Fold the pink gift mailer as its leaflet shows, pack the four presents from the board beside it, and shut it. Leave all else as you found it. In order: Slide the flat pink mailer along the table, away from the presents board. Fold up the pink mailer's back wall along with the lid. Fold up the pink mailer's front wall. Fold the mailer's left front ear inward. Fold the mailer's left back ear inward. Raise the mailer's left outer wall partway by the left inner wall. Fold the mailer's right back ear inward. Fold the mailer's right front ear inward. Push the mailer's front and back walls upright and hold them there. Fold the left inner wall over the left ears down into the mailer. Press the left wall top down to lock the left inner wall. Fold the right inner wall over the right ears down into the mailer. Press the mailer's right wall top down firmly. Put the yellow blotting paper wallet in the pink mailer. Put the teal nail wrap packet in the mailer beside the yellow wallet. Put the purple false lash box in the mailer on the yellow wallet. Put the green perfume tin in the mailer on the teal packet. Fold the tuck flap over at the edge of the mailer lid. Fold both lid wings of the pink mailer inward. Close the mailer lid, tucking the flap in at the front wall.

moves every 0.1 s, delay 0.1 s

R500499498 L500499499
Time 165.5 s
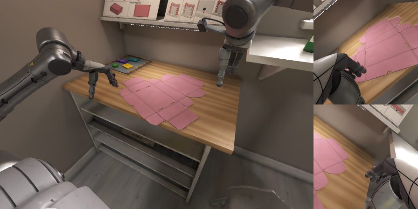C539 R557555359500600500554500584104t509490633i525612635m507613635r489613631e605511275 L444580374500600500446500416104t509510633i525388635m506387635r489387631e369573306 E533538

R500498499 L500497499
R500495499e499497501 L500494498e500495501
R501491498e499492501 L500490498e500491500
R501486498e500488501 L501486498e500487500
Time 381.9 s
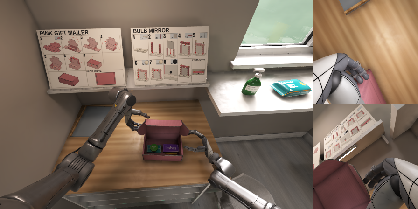C545 R543676352406516531523461589063t512511634i525591635m506591636r489591631e609635245 L481660374583555509553418522064t512489634i525410635m507409635r489408631e426630292 E502545

R483502495 L502502491500484492500e500514478
R486506494 L503501493502487495500e495510482
R491511494500499500500
R496511496i500497500 L500500500501498499500r499502501
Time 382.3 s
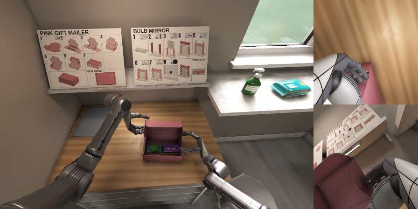C545 R537677351406515532523461589065t512511634i525593635m506591636r489591631e605637244 L482661372586546523538413532064t512489634i525410635m507409635r489408631e426635285 E502545

R498506499500499499500 L500500500
Ri500496500
Rt499496499
Rt499495499i499496500
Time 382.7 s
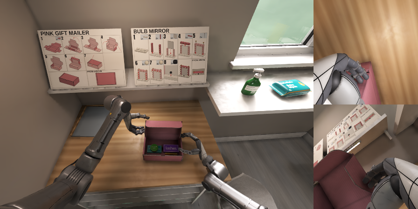C545 R536679350406515531523462589061t513514634i525592635m506591636r489591631e604637246 L482661372586545525537413532064t512489634i525410635m507409635r489408632e426636285 E502545

hold
Rt499493500i499496500
R498504500502498498500i500497500 L502500496504500499500
R497504500502495497500t499492500 L503502490510499497500
R497504500502495497500 L503504485515499496500r500501500
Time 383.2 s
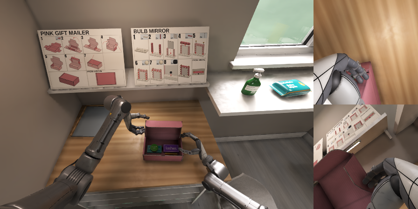C545 R536679350406516530522462590060t513514634i524590635m506591636r489591631e605637246 L482661372586544526536412530064t512489634i525410635m507409635r488409632e426636283 E502545

Rt499492500 L501504482518499497500
L500504481520500498500r500500499
Rt499491499i501502500 L500505481521500499500
Rt498490499 L500506482521501499500
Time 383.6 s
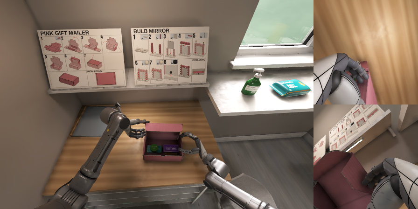C545 R536679350405518526517462591058t513514634i524586635m506591636r489591631e607636248 L483662366587534536533406508064t512489634i525410635m507409635r489410631e424643267 E502545

Ri501505501 L500508483520502498500r500499500
R500505499502503501500t498488500i501506501 L500508485519504500500
R502505498502507503500i501508501 L500508487517504503500r500499501
R503506497502509505500t498487499i501509500 L500507489515504504500t500498500e493501477
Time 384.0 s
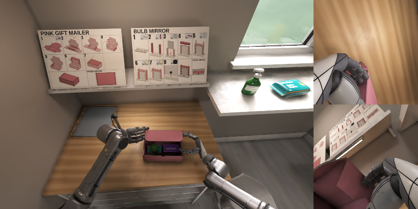C545 R536679351405518527519462590057t513514634i524585635m506591636r489591631e606636248 L482664360589522541532407481065t512490634i525410635m507409635r489409631e422647250 E502545

R503506497502510505500i501510500 L500508489514504504500
R502505498502508504500t498486499i501509500 L499507492511503503500t500497500
Rt498486499i500500499
R499506498502502501500t498485499i500497500
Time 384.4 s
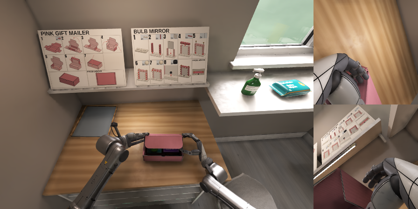C545 R538679351408512538532463587063t513514634i525595636m506591636r489591631e601640241 L482667356590520540536415462065t512490634i525410635m507409635r489408631e420647242 E502545

Rt498486498i499496500
Rt498484498i500500501m500502500r500502500 Lt501497500
R503501497t497479497i500504500m500505500r500505500 Lr500501500
R512495494t496474496i500508500m500509500r500509500
